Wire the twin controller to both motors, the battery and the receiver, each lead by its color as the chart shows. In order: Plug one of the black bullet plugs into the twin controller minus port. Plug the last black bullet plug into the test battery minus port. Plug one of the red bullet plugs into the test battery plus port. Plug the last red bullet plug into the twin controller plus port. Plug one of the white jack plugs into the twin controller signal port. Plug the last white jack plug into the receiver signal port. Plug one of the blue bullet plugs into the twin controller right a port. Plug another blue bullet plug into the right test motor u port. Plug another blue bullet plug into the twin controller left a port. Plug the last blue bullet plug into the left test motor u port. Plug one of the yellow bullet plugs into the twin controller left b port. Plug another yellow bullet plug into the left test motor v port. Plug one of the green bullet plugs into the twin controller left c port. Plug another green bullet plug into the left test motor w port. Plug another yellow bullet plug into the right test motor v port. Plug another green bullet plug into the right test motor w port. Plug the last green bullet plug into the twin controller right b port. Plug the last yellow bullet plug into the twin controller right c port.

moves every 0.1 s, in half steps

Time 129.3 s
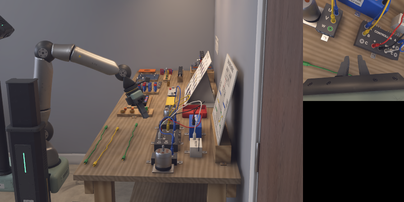C515 R491649713541590487534472410021e380571724

R435498410469468539500
R437498410469468537500
R443498408469468539500
R451498401469468539500
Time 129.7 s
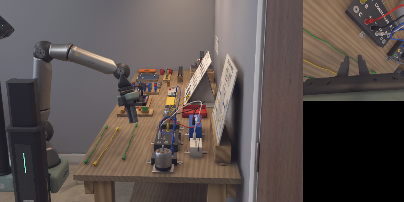C515 R478648693519594473563467430021e379571722

R465500397469468539500
R475502393469468537500
R485504390469466537500
R485504390467466537500
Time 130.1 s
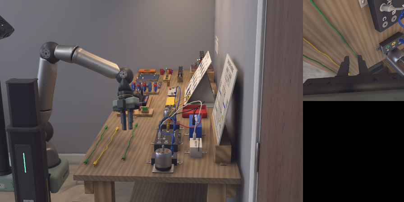C515 R472648669502589454587475457021e387572722

R487506392467468537500
R487508396469470535500
R489520412473472533500
R494536436477476527500e538512495
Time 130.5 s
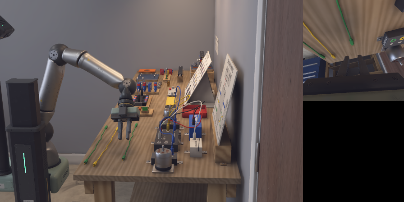C515 R470651650494578438597491479021e396574723

R497544460483482519500
R497544480488488512500
R502530494494492506500
R502514500
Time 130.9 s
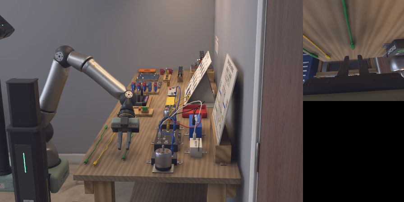C515 R470660645493571430599500489021e402577722

hold
hold
hold
R498520500500502500496
R500540500
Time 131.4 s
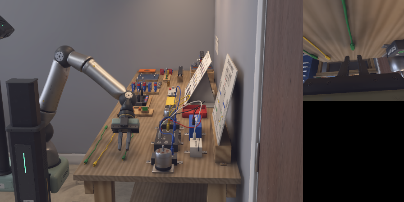C515 R469661645493571430599499489017e403577723

R502540500
R500530500
R498518500
R500506502
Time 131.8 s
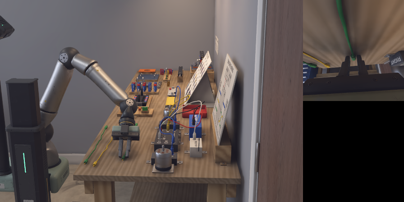C515 R469668645492571430599500489017e407579723

hold
R500500500500500500483
hold
hold
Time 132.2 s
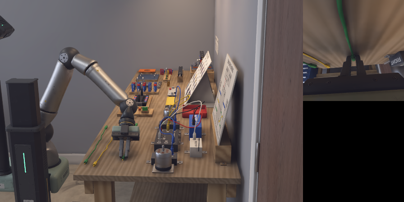C515 R469668645492571430599500489011e407579723

hold
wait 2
R502476500504506494500
R504452502508512488500
R506436506513520480500
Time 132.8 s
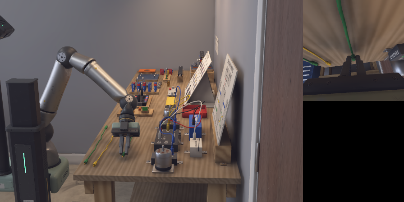C515 R470663645493573432599495484011e404577722

R510428516519526471500
R519432535523530465500
R530444555525534463500
R536464571525534463500
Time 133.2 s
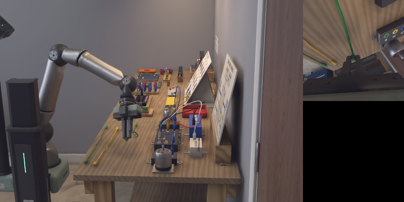C515 R474649653498585447588476460011e396574721

R536480577525534463500
R536490579525534463500
R536494579525532463500
R534494577525532463500
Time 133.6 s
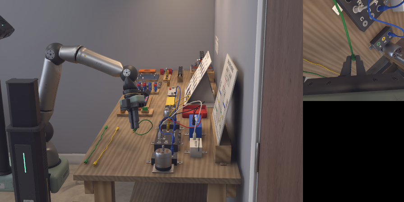C515 R482645670512592462566464434011e392573722

R532494577527534463500
R532494579527534461500
R532494579525532461500
R532494577525532463500
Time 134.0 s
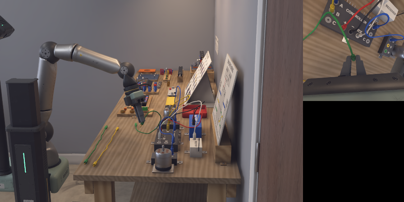C515 R489644688531592475535465413011e385572723

R530496577525534463500
R532498577525534461500
R534498573525532461500
R546506559525532463500
